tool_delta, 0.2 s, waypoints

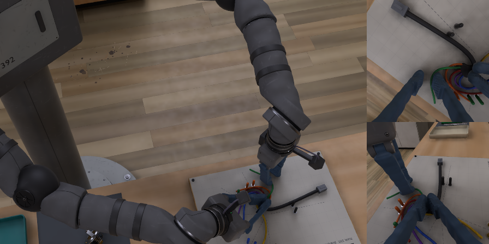R 174 1133 525, 70 51 49, 57 0 -82, 0. L 202 1144 605, 0 100 1, -70 0 -72, 17. Camera 1160, -1 83 55, 100 1 0

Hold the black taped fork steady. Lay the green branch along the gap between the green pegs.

R497500501500500500501 L481502500500497493497
